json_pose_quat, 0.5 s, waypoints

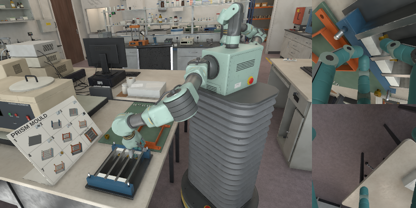R 284 -299 373, 0 0 -100, 72 70 0, 142, tips 0 -82 147, 71 41 147, -71 41 147. L 98 563 74, 28 -34 -90, -58 69 -44, 21, tips 0 35 146, 9 -5 147, -9 -5 147. Base. Camera -598 861 692, 76 -47 -44, -55 -84 -6
{"right": {"position": [0.284, -0.299, 0.373], "rotation": [0.001, -0.389, -0.921, 0.000], "gripper": 0.142, "thumb": [0.000, -0.082, 0.147], "index": [0.071, 0.041, 0.147], "middle": [-0.071, 0.041, 0.147]}, "left": {"position": [0.098, 0.563, 0.074], "rotation": [0.077, -0.332, 0.916, -0.212], "gripper": 0.021, "thumb": [0.000, 0.035, 0.146], "index": [0.009, -0.005, 0.147], "middle": [-0.009, -0.005, 0.147]}, "base": [0.000, 0.000, 0.000]}

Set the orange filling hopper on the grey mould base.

{"left": {"position": [0.098, 0.563, 0.087], "gripper": 0.046, "thumb": [0.000, 0.036, 0.146], "index": [0.031, -0.018, 0.147], "middle": [-0.031, -0.018, 0.147]}}
